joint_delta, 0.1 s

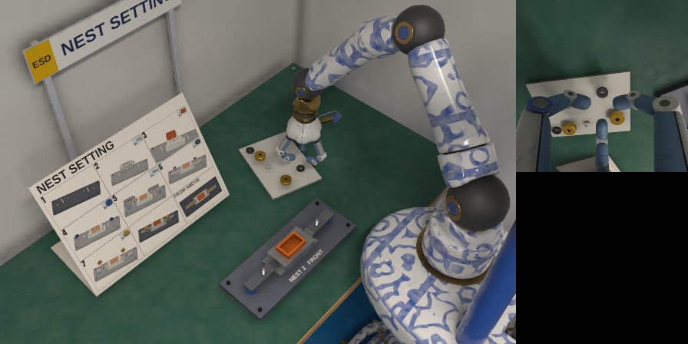R joints 28 48 25 100 -31 38 -109, 536 -75 57, 1 0 -100, -55 83 -1, 35, tips 0 -26 133, 22 13 133, -22 13 133. Torso joints 583. Base. Camera -119 784 1214, 45 -48 -75, -73 -68 0

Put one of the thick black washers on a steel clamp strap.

R499502498500497495501500t500500500i500500500m500500500 B500500500
